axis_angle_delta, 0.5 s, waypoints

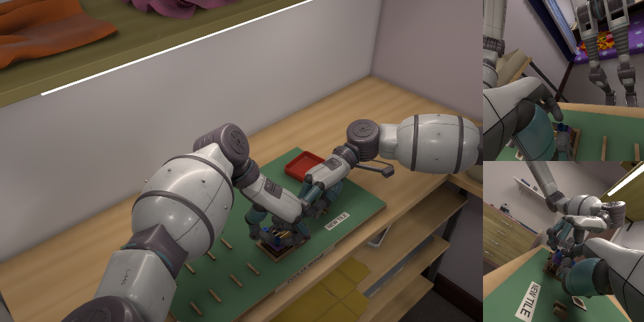R 620 -93 24, -1 61 -79, 1 79 61, 0, tips 45 96 117, 40 136 150, 8 50 80. L 585 29 63, 1 0 -100, 77 64 1, 11, tips 25 -36 133, 26 -81 135, 9 -54 90. Base. Camera 135 471 799, 61 -48 -63, -64 -77 -3

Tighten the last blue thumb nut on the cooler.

right position: 0.0 -0.2 -1.1; rotation: -0.99 -0.12 -0.03 2.7; thumb: 0.0 0.0 0.0; index: -0.3 -2.5 0.6; middle: 0.0 0.0 0.0
left position: 0.2 0.0 1.9; rotation: 0.00 0.02 1.00 6.0; gripper: 1.0; thumb: 0.0 0.0 0.0; index: 0.0 0.0 0.0; middle: 0.0 0.0 0.3
base: 0.0 0.0 0.0
